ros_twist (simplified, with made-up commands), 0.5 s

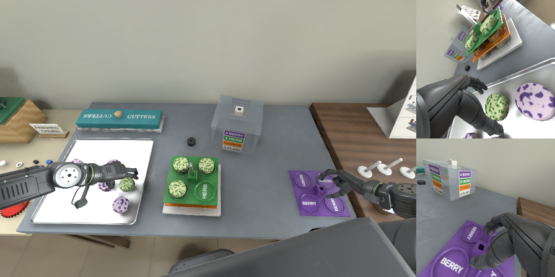R 260 -467 58, 12 46 -88, 97 -26 0, 53, tips 13 6 105, 20 72 105, 5 72 106, -8 33 56, -18 33 50. L 454 209 42, 14 3 -99, -26 97 0, 71, tips 13 3 105, 20 -81 106, 6 -80 105, -8 -34 56, -18 -33 50. Base. Camera 123 -19 656, 58 -14 -80, -24 -97 0

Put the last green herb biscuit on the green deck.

right_twist: {linear: {x: 0.000, y: 0.000, z: 0.000}, angular: {x: 0.00, y: 0.00, z: 0.00}}
right_gripper: {position: 0.053}
right_thumb: {thumb_x: 0.000, thumb_y: 0.000, thumb_z: 0.000}
right_index: {index_x: 0.000, index_y: 0.000, index_z: 0.000}
right_middle: {middle_x: 0.000, middle_y: 0.000, middle_z: 0.000}
right_ring: {ring_x: 0.000, ring_y: 0.000, ring_z: 0.000}
right_little: {little_x: 0.000, little_y: 0.000, little_z: 0.000}
left_twist: {linear: {x: 0.001, y: 0.000, z: -0.029}, angular: {x: 0.00, y: 0.00, z: 0.00}}
left_gripper: {position: 0.057}
left_thumb: {thumb_x: 0.000, thumb_y: -0.011, thumb_z: 0.000}
left_index: {index_x: 0.000, index_y: 0.005, index_z: 0.000}
left_middle: {middle_x: 0.000, middle_y: 0.013, middle_z: 0.000}
left_ring: {ring_x: 0.000, ring_y: 0.000, ring_z: 0.000}
left_little: {little_x: 0.000, little_y: 0.000, little_z: 0.000}
cmd_vel: {linear: {x: 0.000, y: 0.000}, angular: {z: 0.000}}
